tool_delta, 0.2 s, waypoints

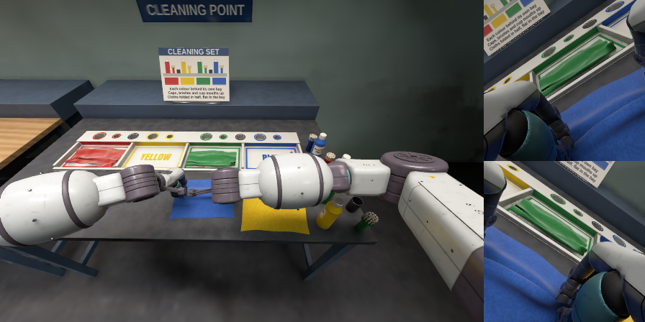R -59 583 381, 0 100 0, 1 0 100, 0, tips 22 52 151, 30 72 154, 6 70 154. L -242 584 386, 0 100 -1, 0 -1 -100, 0, tips 22 -55 150, 30 -67 154, 6 -68 153. Base. Head 0 46. Camera 633, 0 72 70, 100 0 0

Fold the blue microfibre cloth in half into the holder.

R500500491500500500500t501513495i499489496m501496498 L500500491500500500500t502489496i499510496m500504498 B500500500 E500500
